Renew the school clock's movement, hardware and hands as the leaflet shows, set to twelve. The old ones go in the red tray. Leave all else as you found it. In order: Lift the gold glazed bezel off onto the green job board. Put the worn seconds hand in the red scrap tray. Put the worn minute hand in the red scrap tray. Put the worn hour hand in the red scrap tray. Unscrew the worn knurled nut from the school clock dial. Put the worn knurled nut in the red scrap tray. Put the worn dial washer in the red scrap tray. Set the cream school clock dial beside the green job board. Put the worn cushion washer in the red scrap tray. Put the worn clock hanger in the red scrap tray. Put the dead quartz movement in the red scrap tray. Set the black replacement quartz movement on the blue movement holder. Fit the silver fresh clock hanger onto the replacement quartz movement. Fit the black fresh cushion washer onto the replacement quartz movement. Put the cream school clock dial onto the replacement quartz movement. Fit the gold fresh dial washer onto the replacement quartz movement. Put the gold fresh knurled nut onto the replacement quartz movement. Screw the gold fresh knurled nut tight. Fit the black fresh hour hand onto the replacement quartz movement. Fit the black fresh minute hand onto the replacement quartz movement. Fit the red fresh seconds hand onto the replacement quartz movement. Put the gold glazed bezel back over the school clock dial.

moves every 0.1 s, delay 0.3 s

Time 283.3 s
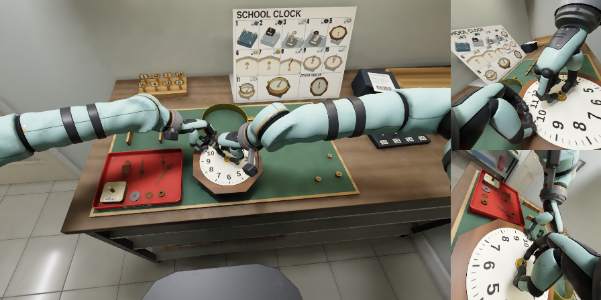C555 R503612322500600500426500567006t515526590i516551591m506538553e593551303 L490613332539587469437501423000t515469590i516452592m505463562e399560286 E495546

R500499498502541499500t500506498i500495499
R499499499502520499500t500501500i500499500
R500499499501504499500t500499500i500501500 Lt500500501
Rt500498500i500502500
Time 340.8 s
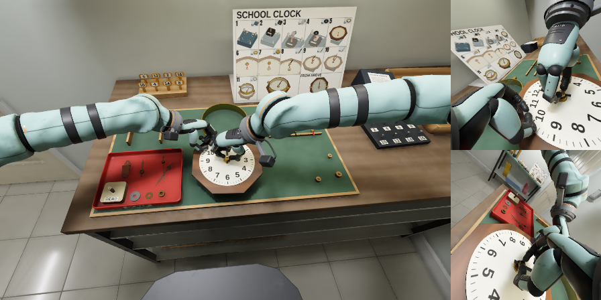C555 R502610322499600500404499528004t515527590i516548591m506538553e594544303 L490613332539587469437501423000t515469590i516452592m505463562e399560286 E495546

R500502499
R500504499
R500505499
R500506499
hold
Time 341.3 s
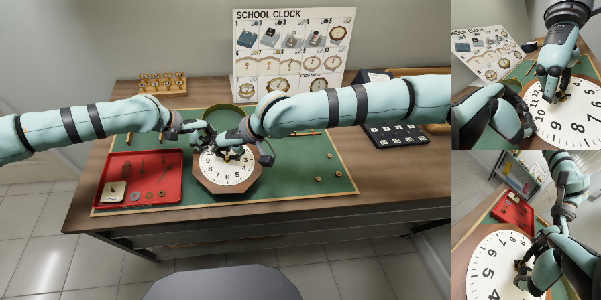C555 R502610322499600500404499528004t514527590i516548591m506538553e594544303 L490613332539587469437501423000t515469590i515452592m505463562e399560286 E495546

R500504498
R500501498
R500499498
R500498498
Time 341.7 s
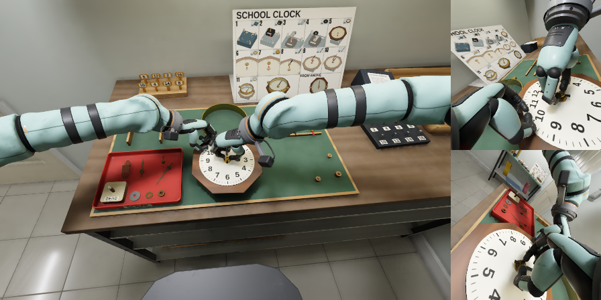C555 R502611322499600500404499528004t514526590i516548591m506538553e594545304 L490613332539587469437501423000t514469590i515452592m505463562e399560286 E495546

hold
hold
R500499499500499500500t502505497i501495497
R500499499500498500500t501502499i500498499
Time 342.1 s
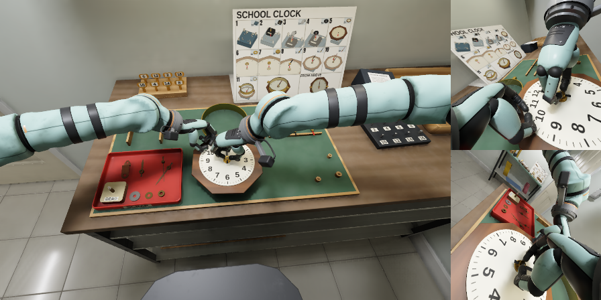C555 R502610322500600500404499528003t514527590i516548591m506538553e594544303 L490613332539587469437501423000t515469590i515452592m505463562e399560286 E495546

Rt500499500i500501500
R500498499500501500500
R501491499t500498500i500502500
R504484502t499496500i499505500m500499502 Lt499500500
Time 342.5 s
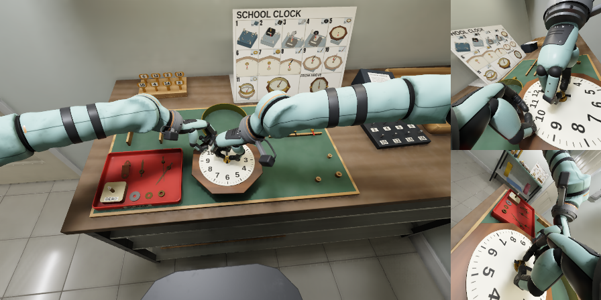C555 R502610322499600500404500527003t514527590i516548591m506538553e594544303 L490613332539587469437501423000t515469590i515452592m505463562e399560286 E495546

R518487510501497500500t500496500i499507500m500500505
R532494519500493500500t500498500m500499506
R540497525500492500500m500499506
R543498527500491500500m499500505
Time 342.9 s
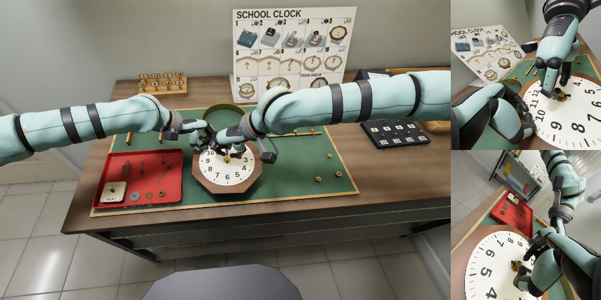C555 R503607322499600500404500528006t514525590i516550591m506537553e595542302 L490613332539587469437501423000t515469590i515452592m505463562e399560286 E495546

R544499527500491500500
R543500526500491500500
R542503526500491500500 Lt500500501
R543506527500492500500
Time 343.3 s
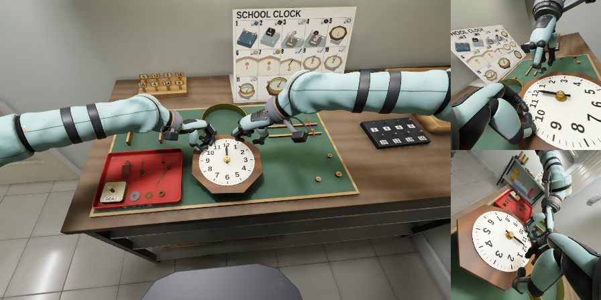C555 R517605331499600500402499518010t514523590i515556591m506536560e604542296 L490613332539587469437501423000t514469590i515452592m505463562e399560286 E495546

R542509526500492499500
R541511525501493499500
R539513525501494499500e490511507
R535513522500494499500e486514509
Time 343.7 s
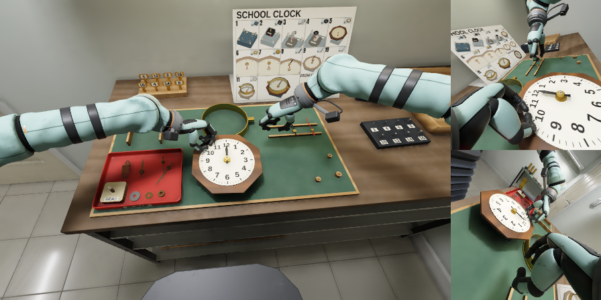C555 R539607345498600500400498503011t514523590i515556592m505537562e609548293 L490613332539587469437501423000t514469590i515452592m505463562e399560286 E495546

R524513515500496499500e487518508 Lt500501500
R512514507501498499500e490518505
R504508502e494511503
hold
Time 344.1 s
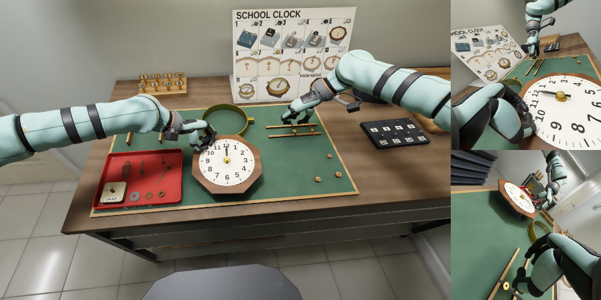C555 R554612356498600500400498494011t514523590i515556592m505537562e605554295 L490613332539587469437501423000t514469590i515452592m505463562e399560286 E495546

R499499498500500499500
R499498499
hold
R499499499
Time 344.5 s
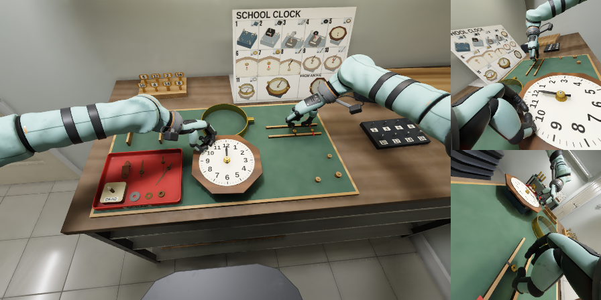C555 R559617359499600500400499491011t514523590i515556592m505537562e603558296 L490613332539587469437501423000t515469590i515452592m505463562e399560286 E495546

R499504499
R498509499500499500500
R498511499
R499510499
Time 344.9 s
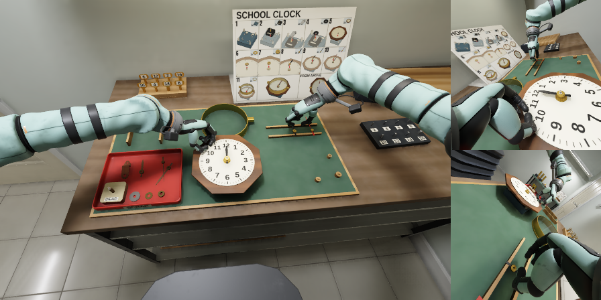C555 R559617359499600500400499491011t514523590i515556592m505537562e603558296 L490613332539587469437501423000t515469590i515452592m505463562e399560286 E495546

R499509499
R499507499
R499503499 Lt500500501
R500500499
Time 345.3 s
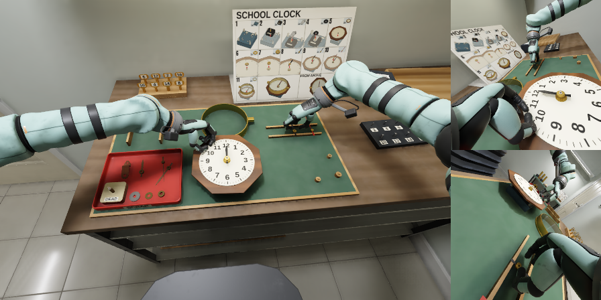C555 R559622359499600500401499490011t514523590i515556592m505537562e602561296 L490613332539587469437501423000t515469590i515452592m505463562e399560286 E495546

hold
Rt501503500i500497500
Rt500505500i500495500
hold
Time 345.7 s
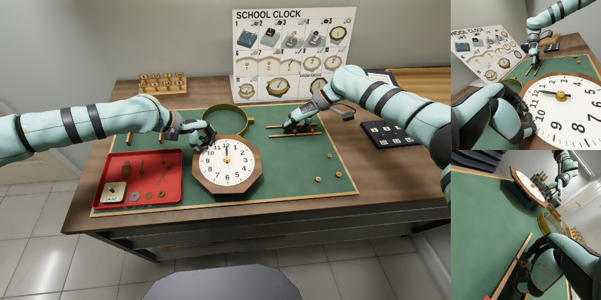C555 R559625359499600500401499490011t514523590i515556592m505537562e601563297 L490613332539587469437501423000t515469590i515452592m505463562e399560286 E495546

Rt500503500i500495500
Ri500495500
Ri500495500
Rt500499500i500499500
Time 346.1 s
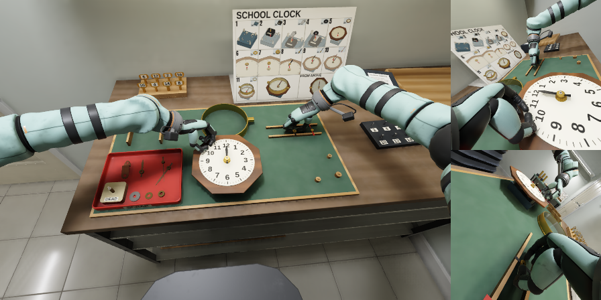C555 R559625359499600500401499490005t514527590i515552592m505537562e601563297 L490613332539587469437501423000t515469590i515452592m505463562e399560286 E495546

Rt500499499i500498498 Lt499500500
Rt501502498i501497497m500500497
hold
Rt501503499i501496499
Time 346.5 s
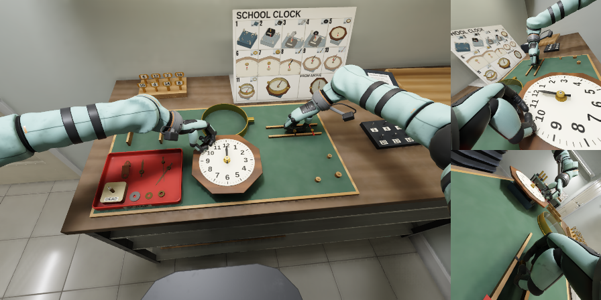C555 R559625359499600500401499490003t514527591i515549592m505537562e601563297 L490613332539587469437501423000t515469590i515452592m505463562e399560286 E495546

R499496499t500503499m500500497
R499493499
R500491498t500504499m500500497
R500489498m500500497 Lt500501500i500499500
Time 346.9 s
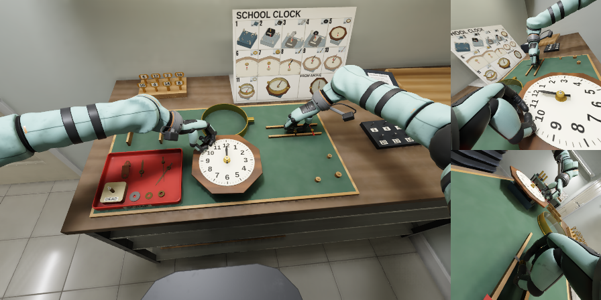C555 R559625359499600500401499490003t515527590i516548591m505537559e601563297 L490613332539587469437501423000t515469590i515452592m505463562e399560286 E495546

R499488499
R499488499
R499492498
hold
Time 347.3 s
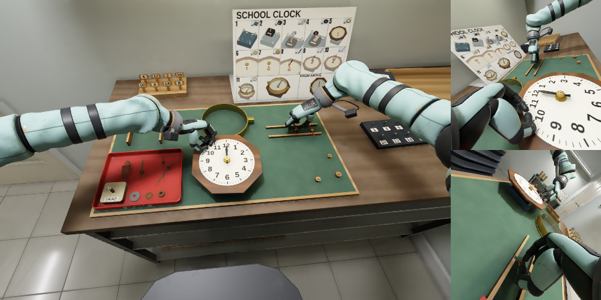C555 R559621359499600500401499490002t515527591i516547591m505537555e602561296 L490613332539587469437501423000t515469590i515452592m505463562e399560286 E495546

R500498499 Li500500501
hold
R499498498 Lt499501501
R493495495
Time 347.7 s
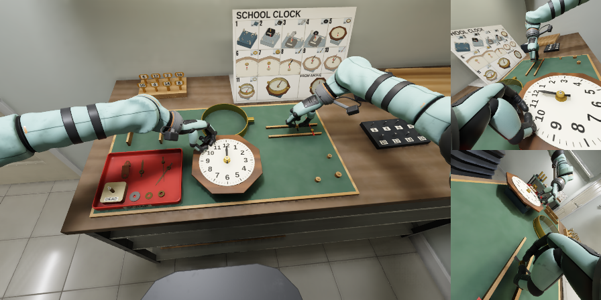C555 R559619359499600500401499490002t515527591i516547591m505537555e602560296 L490613332539587469437501423000t515469590i515452591m505463562e399560286 E495546

R486491490501500499500
R476485484
R469480479501500499500
R464479476501501498500e503485500
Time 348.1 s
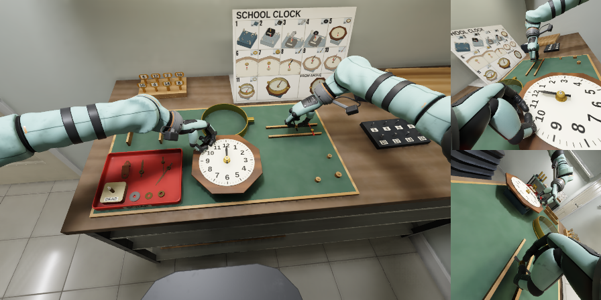C555 R557618358499600500401499490002t515527591i516547591m505537555e603559296 L490613332539587469437501423000t515469590i516452592m505463562e399560286 E495546

R461480474e500484502 Lt500500501i499500500
R458483473500500499500
R458487472501500498500
R457492472
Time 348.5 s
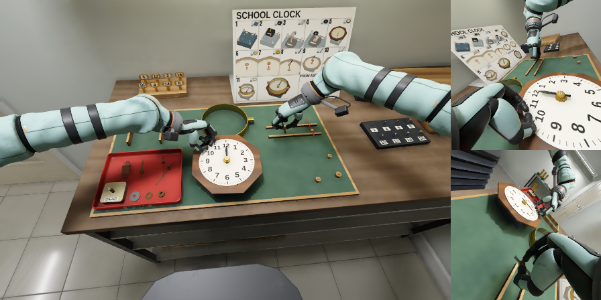C555 R543610349502600502400503491002t515527591i516547591m505537555e606554294 L490613332539587469437501423000t514469590i516452592m505463562e399560286 E495546

R457495472500501499500 Li500500499
R457497472500501499500
R458498472501501499500
R461499474501500499500
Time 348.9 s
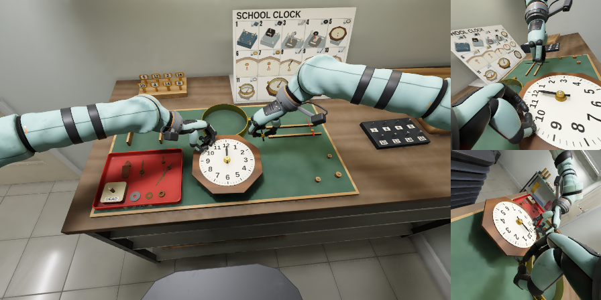C555 R524606337505600503401505491002t515527591i516547591m505537555e604550297 L490613332539587469437501423000t515469590i515452592m505463562e399560286 E495546

R466499477501500499500 Lt499501500i500500501
R477502484
R487505491
R494504495e494500503
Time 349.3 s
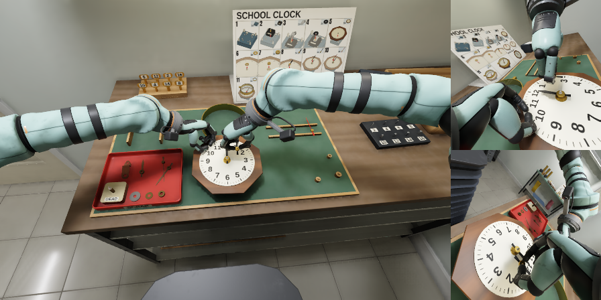C555 R507606325507600504401508492002t515527591i516547591m505537555e595548302 L490613332539587469437501423000t515469590i515452591m505463562e399560286 E495546

Re498498501
hold
hold
R502499500
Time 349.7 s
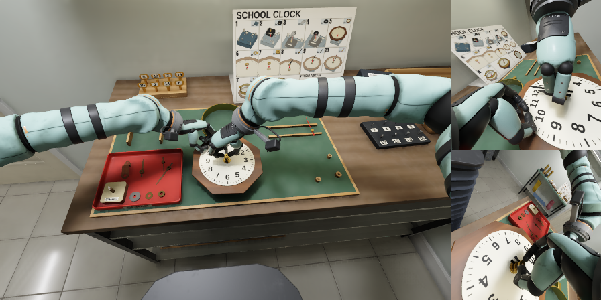C555 R501608322508600505401508493002t515527591i516547591m505537555e590548305 L490613332539587469437501423000t515469590i516452592m505463562e399560286 E495546

R502498501
R502498500
hold
hold
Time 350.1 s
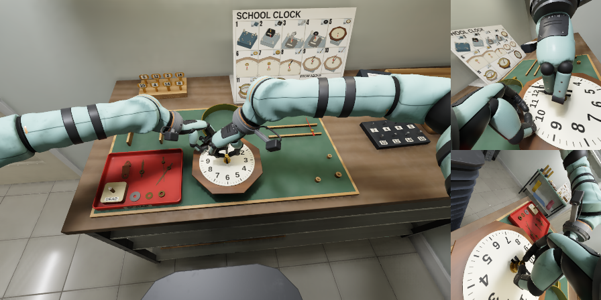C555 R502608322508600505401508493002t515527591i516547591m505537555e590548305 L490613332539587469437501423000t515469590i516452592m505463562e399560286 E495546

hold
R499499499
hold
Li499499499
hold
Li499499500
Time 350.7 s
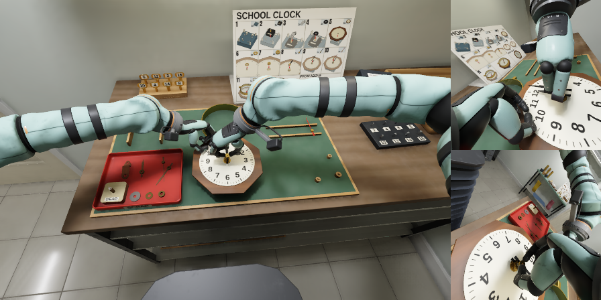C555 R502608322508600505401508493002t515527591i516547591m505537555e591548305 L490613332539587469437501423000t515469590i516452592m505463562e399560286 E495546

Li500500501
hold
R500499498
hold
